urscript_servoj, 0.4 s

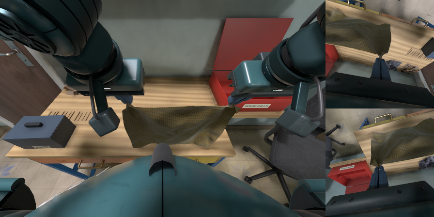R joints 109 56 -72 144 99 -101 87, 317 -183 1083, 42 0 -91, -1 100 -1, 2. L joints 112 32 -76 136 97 -101 105, 317 90 1087, 43 1 -90, -1 100 0, 2. Torso joints 362. Base. Head 0 49. Camera 107 0 1287, 66 0 -75, 0 -100 0
servoj([1.9083, 0.9813, -1.2522, 2.5069, 1.7314, -1.7568, 1.5181]) # right
rq_move(251) # right
servoj([1.9600, 0.5665, -1.3229, 2.3752, 1.7010, -1.7597, 1.8259]) # left
rq_move(251) # left
set_torso([0.362])
set_base([0.000, 0.000, 0.0000])
set_head([-0.0012, 0.8511])

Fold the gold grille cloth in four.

servoj([1.8575, 0.9875, -1.3324, 2.4834, 1.6123, -1.7077, 1.4759]) # right
rq_move(255) # right
servoj([1.8987, 0.5818, -1.3841, 2.3544, 1.5939, -1.7304, 1.7760]) # left
rq_move(255) # left
set_torso([0.363])
